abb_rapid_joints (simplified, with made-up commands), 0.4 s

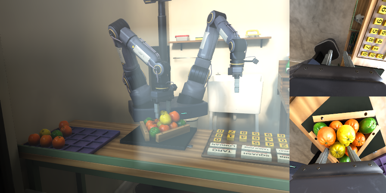R joints -4 29 17 113 -36 52 17, 403 -122 96, 0 -1 -100, 46 -89 0, 61. L joints -27 7 -32 111 -18 62 65, 374 282 182, 0 0 -100, 88 -47 0, 36. Torso joints 532. Base. Camera 1615 -421 443, -97 17 -20, 18 98 -5
T_ROB_R: MoveAbsJ [-3.9,29.5,16.6,112.5,-35.6,51.9,16.7], v10, fine, tool0;
T_ROB_R: g_MoveTo 61.0;
T_ROB_L: MoveAbsJ [-26.7,7.5,-32.2,111.4,-18.2,61.8,65.3], v10, fine, tool0;
T_ROB_L: g_MoveTo 36.2;
Set_torso [531.8];
Set_base [0.0,0.0,0.0];

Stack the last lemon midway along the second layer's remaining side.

T_ROB_R: MoveAbsJ [-2.9,25.2,17.3,111.8,-32.5,55.6,15.4], v80, fine, tool0;
